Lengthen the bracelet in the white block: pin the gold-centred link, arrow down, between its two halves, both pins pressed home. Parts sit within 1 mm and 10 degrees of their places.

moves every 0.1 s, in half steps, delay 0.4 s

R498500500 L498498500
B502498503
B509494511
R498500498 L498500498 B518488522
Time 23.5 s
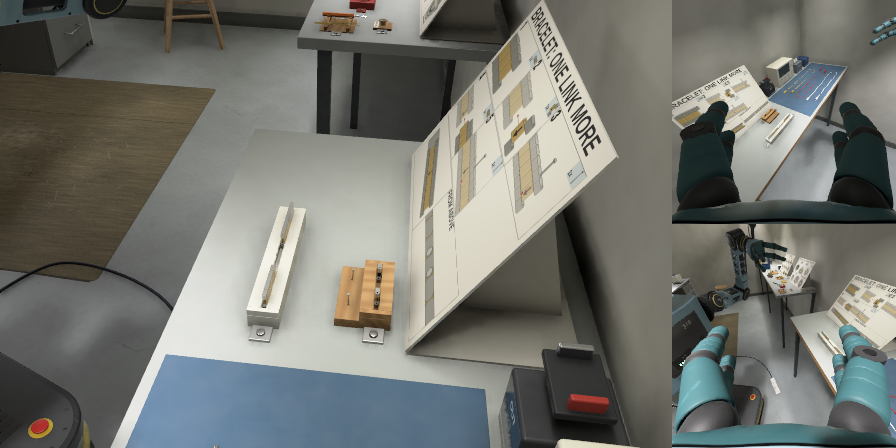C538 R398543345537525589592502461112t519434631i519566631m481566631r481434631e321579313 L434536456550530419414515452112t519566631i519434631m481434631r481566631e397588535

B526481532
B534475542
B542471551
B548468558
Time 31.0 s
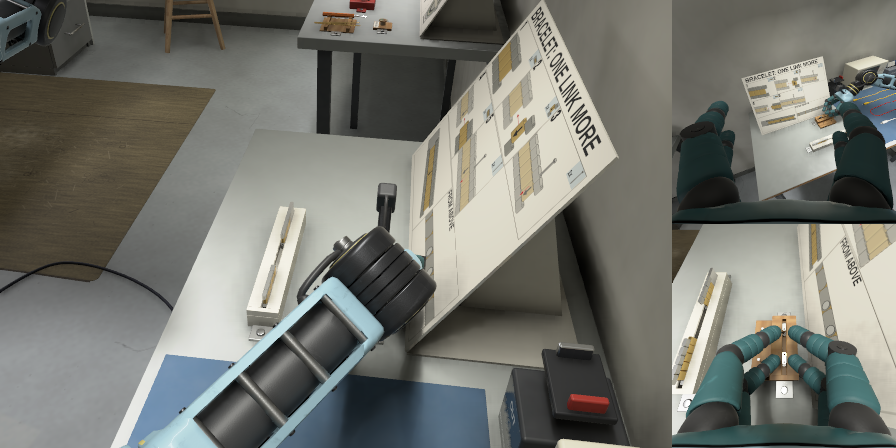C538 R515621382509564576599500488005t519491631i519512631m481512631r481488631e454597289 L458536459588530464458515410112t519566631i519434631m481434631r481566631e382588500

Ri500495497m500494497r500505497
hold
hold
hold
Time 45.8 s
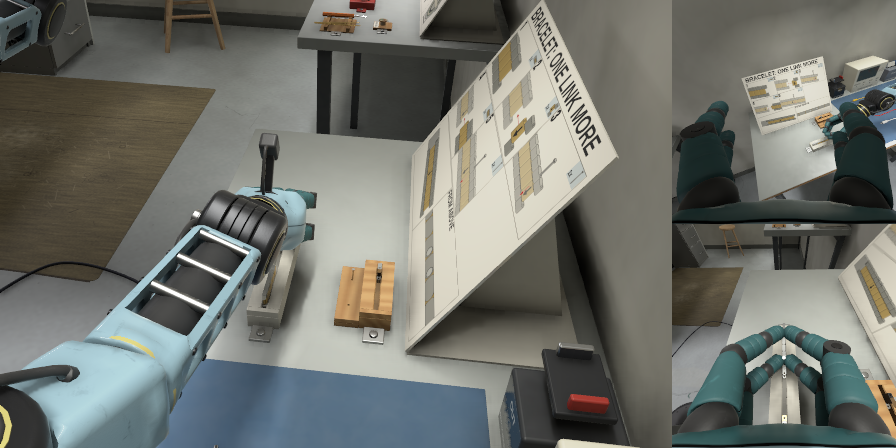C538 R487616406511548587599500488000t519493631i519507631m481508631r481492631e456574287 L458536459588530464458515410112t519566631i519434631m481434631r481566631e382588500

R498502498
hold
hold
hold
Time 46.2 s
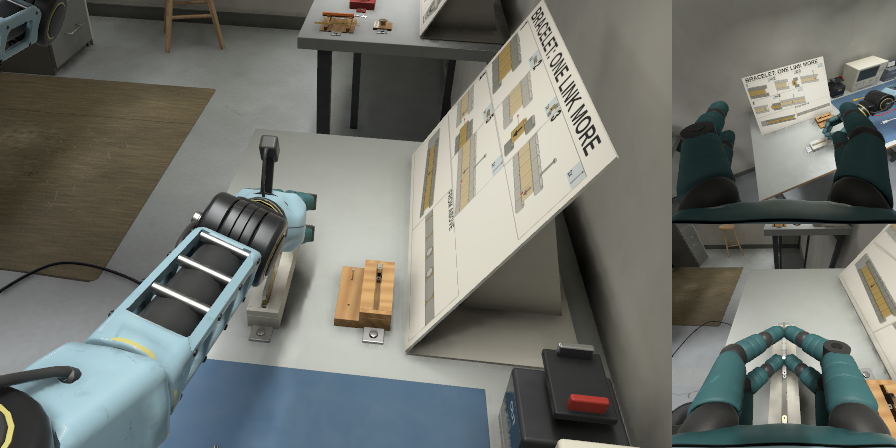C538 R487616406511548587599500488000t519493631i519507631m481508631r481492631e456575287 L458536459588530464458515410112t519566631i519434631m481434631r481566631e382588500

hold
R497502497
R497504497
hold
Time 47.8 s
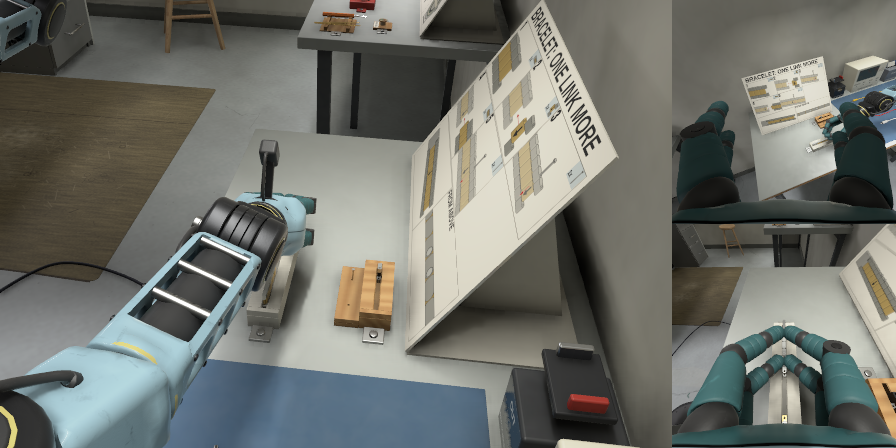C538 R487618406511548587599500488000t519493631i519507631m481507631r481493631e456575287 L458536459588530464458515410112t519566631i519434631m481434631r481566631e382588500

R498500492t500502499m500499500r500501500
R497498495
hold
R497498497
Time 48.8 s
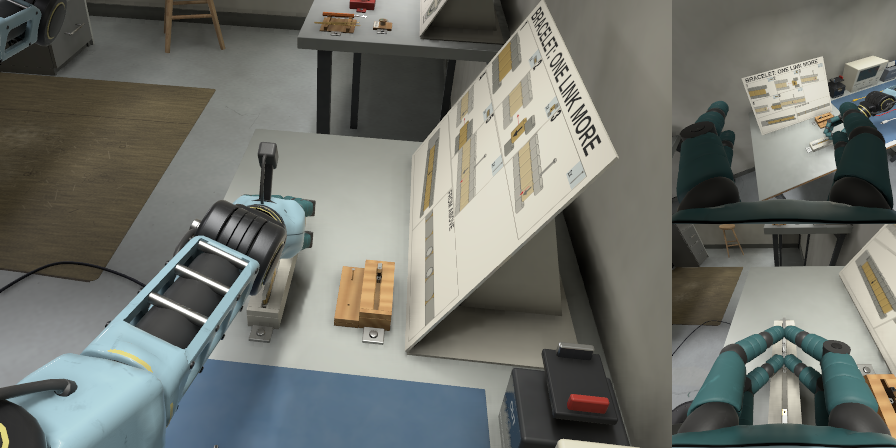C538 R487618405511548587599500488000t519494631i519507631m481507631r481493631e456576286 L458536459588530464458515410112t519566631i519434631m481434631r481566631e382588500

R490486447484500502500
R489494433478500503500t500497500
R490498430474500504500
R490502439476500503500
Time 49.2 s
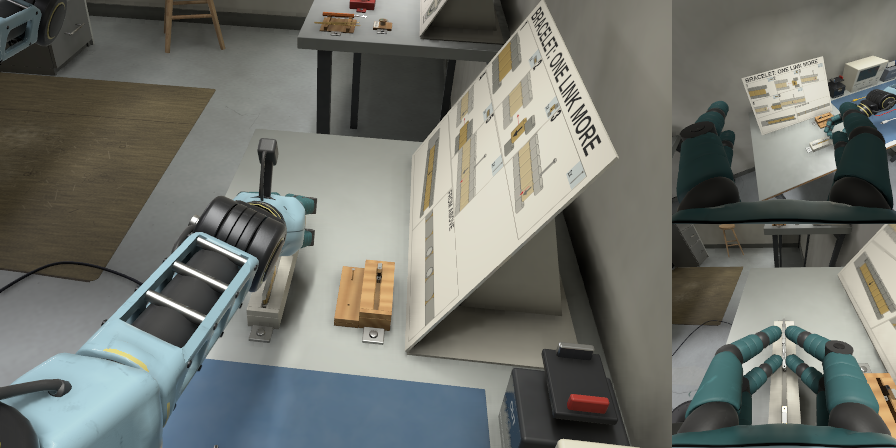C538 R487616404511549586599500488006t519488631i519510631m481511631r481489631e455575285 L458536459588530464458515410112t519566631i519434631m481434631r481566631e382588500

R493502459
hold
R497500488
hold
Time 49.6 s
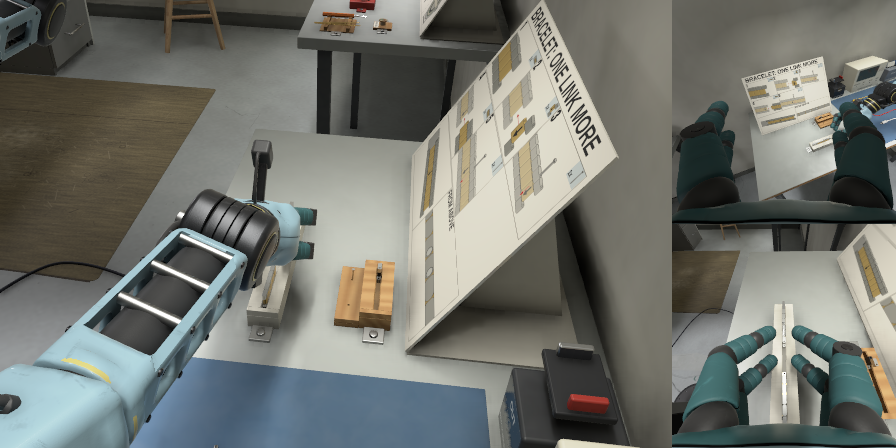C538 R485615394510558581599500487015t519484631i519516631m481516631r481485631e452571280 L458536459588530464458515410112t519566631i519434631m481434631r481566631e382588500

R497498497498500500500
hold
hold
hold
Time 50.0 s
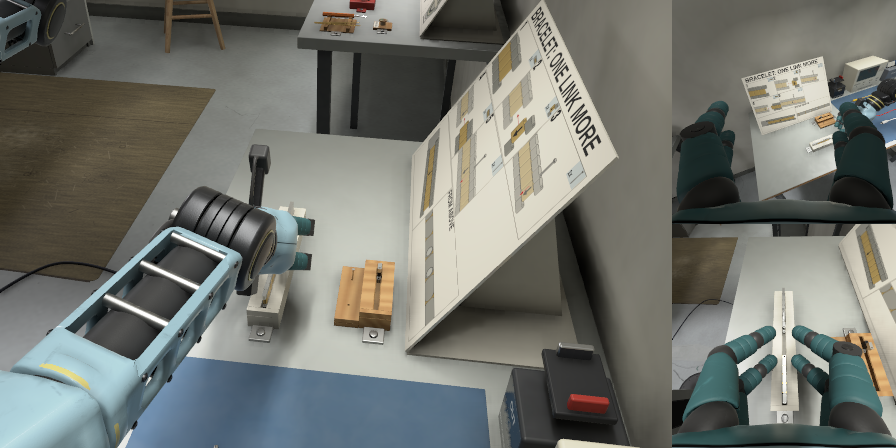C538 R485615390510562577599500487015t519484631i519516631m481516631r481484631e451570277 L458536459588530464458515410112t519566631i519434631m481434631r481566631e382588500

R499514494
R498528490
R497534486
R497532488
R498520490
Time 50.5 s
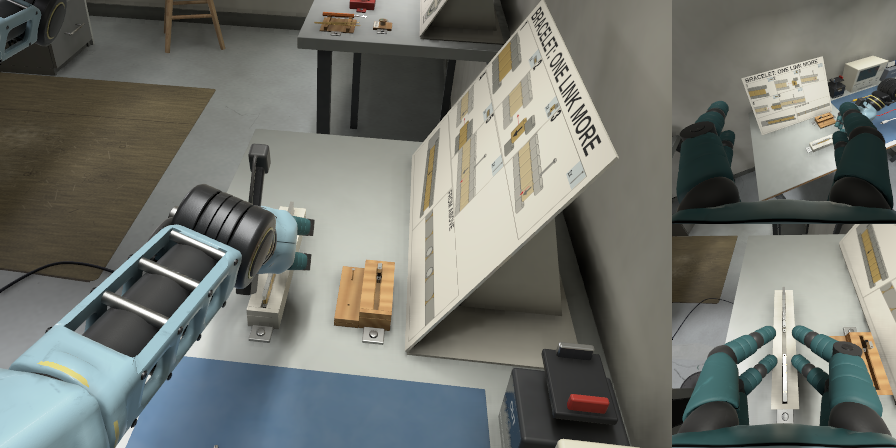C538 R485615390510563577599500487015t519484631i519516631m481516631r481484631e451569277 L458536459588530464458515410112t519566631i519434631m481434631r481566631e382588500

hold
R497504497
hold
hold
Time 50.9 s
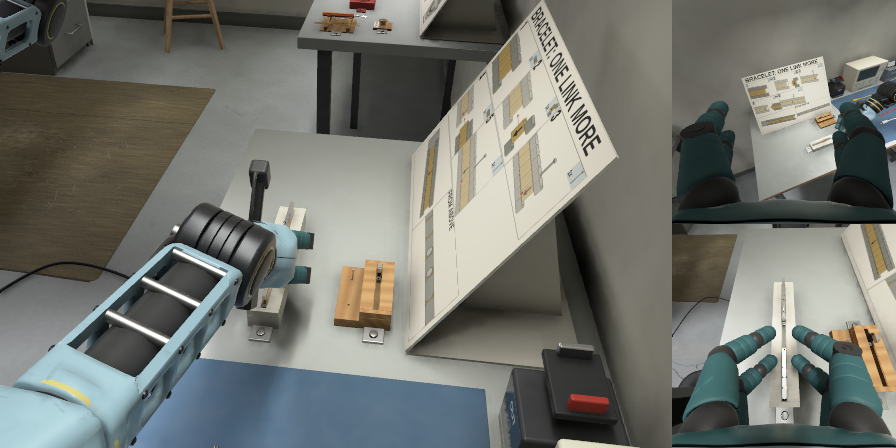C538 R485620389510563577599500487015t519484631i519516631m481516631r481484631e450572277 L458536459588530464458515410112t519566631i519434631m481434631r481566631e382588500

hold
Rt500504500i500495500m500496500r500504500
hold
Rt500504500m500496500r500504500
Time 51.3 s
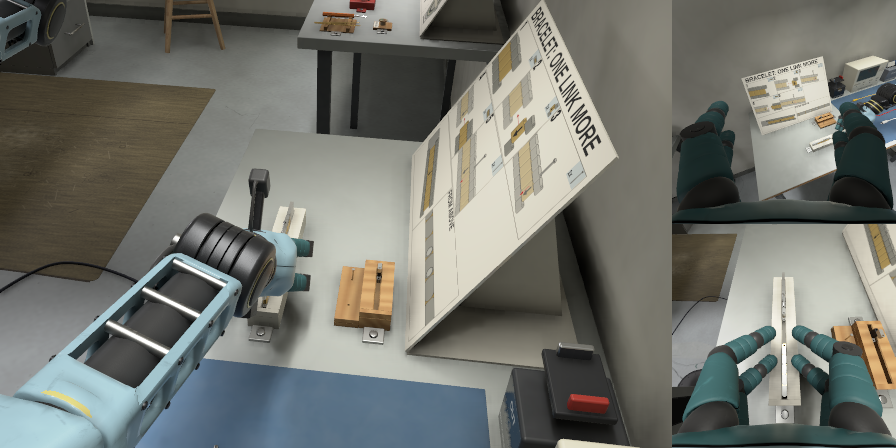C538 R485621388510563577599500487015t519484631i519516631m481516631r481484631e450572276 L458536459588530464458515410112t519566631i519434631m481434631r481566631e382588500

Rt500504500i500495500m500496500r500504500
Rt500504500i500495500m500496500r500504500
Rt500504500m500496500r500504500
Rt500504500i500495500m500496500r500504500
Rt500504500i500496500m500496500r500502500
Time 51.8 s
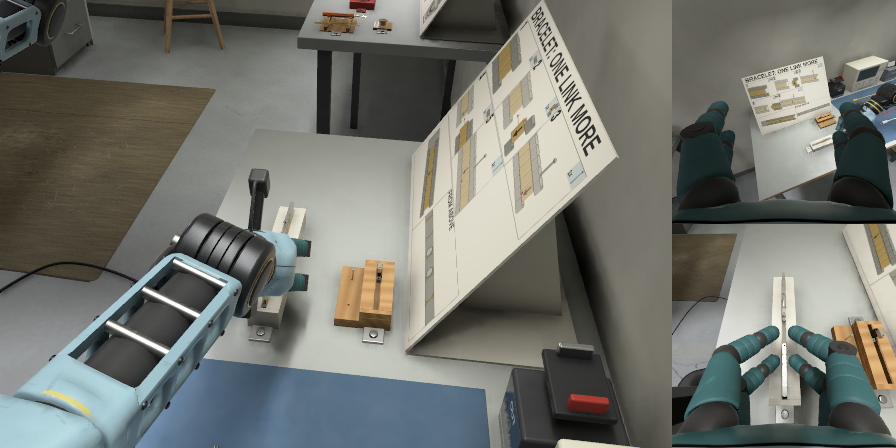C538 R485621388510563577599500487007t519488631i519512631m481513631r481488631e450572276 L458536459588530464458515410112t519566631i519434631m481434631r481566631e382588500

Rt500501500i500498499m500497499r500502499
Rt500503498i500493497m500493497r500507497
Rt500501499i500496498m500496498r500505498
Rm500496498
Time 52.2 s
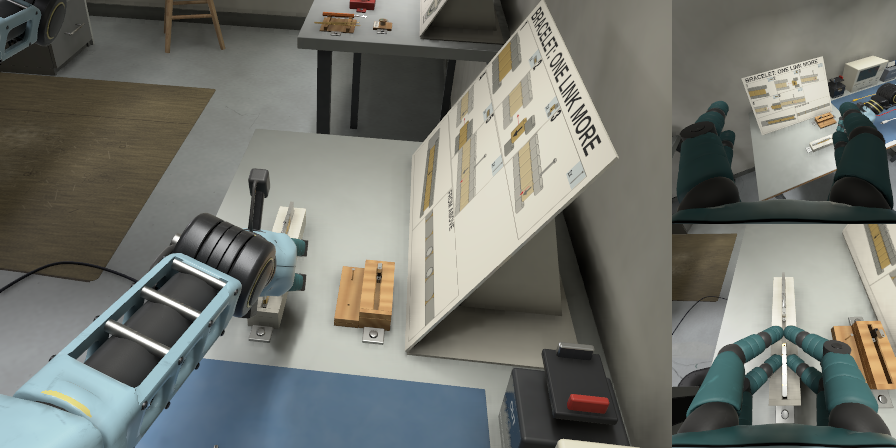C538 R485621388510563577599500487000t519493631i519507631m481509631r481491631e450572276 L458536459588530464458515410112t519566631i519434631m481434631r481566631e382588500

Ri500497498
hold
Rt500502499
R499498504
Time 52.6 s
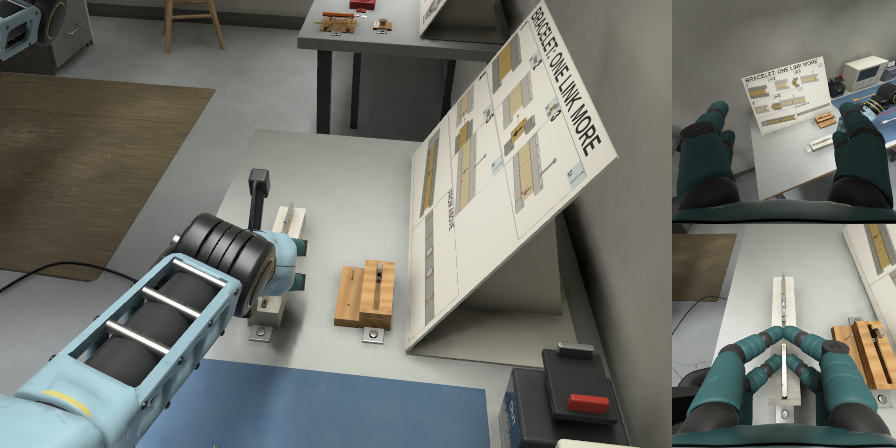C538 R485621388510563577599500487000t519493631i519506631m481509631r481491631e450572276 L458536459588530464458515410112t519566631i519434631m481434631r481566631e382588500

R501498512
R501500520
R502500526
R502500528e517494529
R502498526e514494524
R501500522e511490522
R500500518
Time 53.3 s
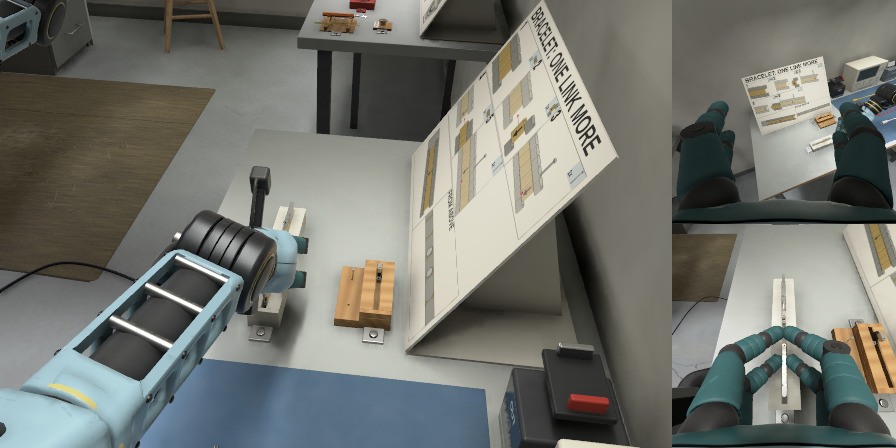C538 R485621390510563577599500488000t519493630i519506630m481509631r481491631e451572278 L458536459588530464458515410112t519566631i519434631m481434631r481566631e382588500

hold
R499498506
hold
hold
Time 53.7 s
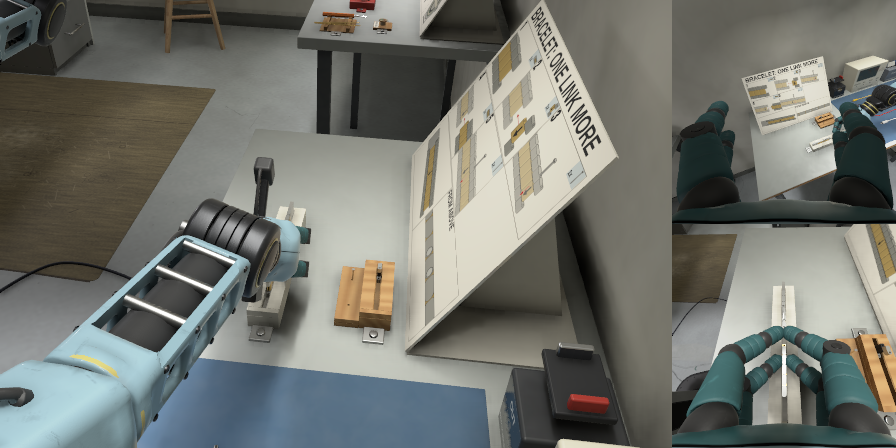C538 R485621394510563577599500488000t519493630i519506630m481509631r481492631e453571282 L458536459588530464458515410112t519566631i519434631m481434631r481566631e382588500

hold
Rt500501499r500504498
R498500498t500499500i500500499m500499499r500501499
Rt500494501i500506501m500504500r500496500
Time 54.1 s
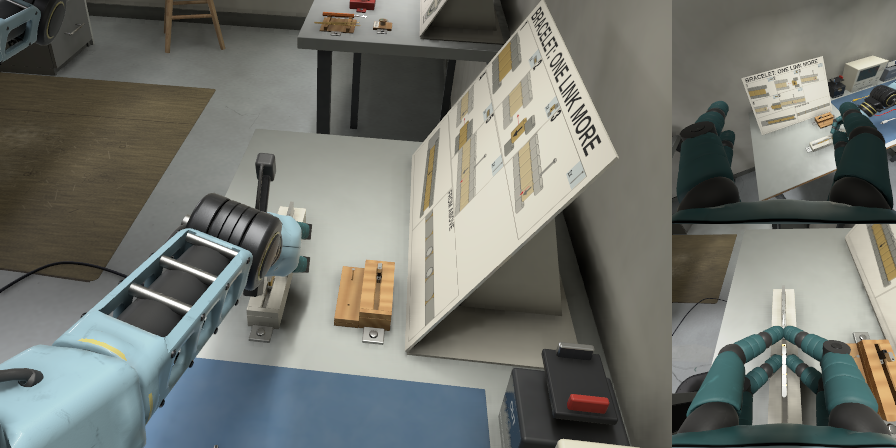C538 R485621396510563577599500487000t519493630i519506630m481509631r481492631e454570283 L458536459588530464458515410112t519566631i519434631m481434631r481566631e381588500

Rt500492501i500509501m500507500r500493500
Ri500509501m500507500r500493500
Rt500496500
hold
Rm500501500
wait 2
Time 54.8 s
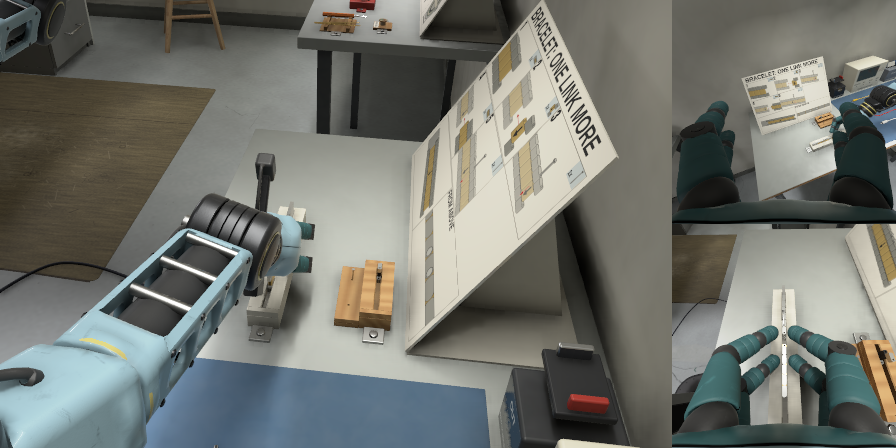C538 R485621396510563577599500487011t519486631i519513631m481514631r481486631e454570283 L458536459588530464458515410112t519566631i519434631m481434631r481566631e381588500

R498496498
R498488498
R498478498498500500500
R500472500488500501500
R499472504476500503500
R500474508464500504500
R501478512456500506500
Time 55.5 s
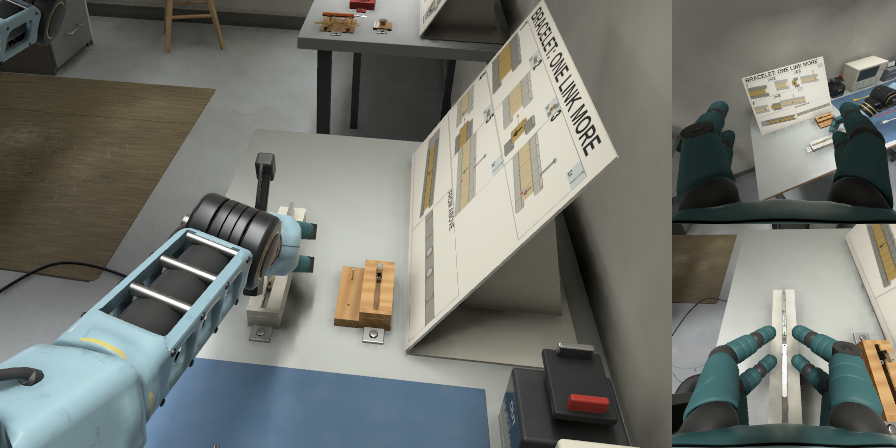C538 R485621396510563577599500487015t519484631i519516631m481516631r481484631e454570283 L458536459588530464458515410112t519566631i519434631m481434631r481566631e381588500

R500482516452500505500
R500484518450500505500
R501490520450500505500
R501494522450500505500
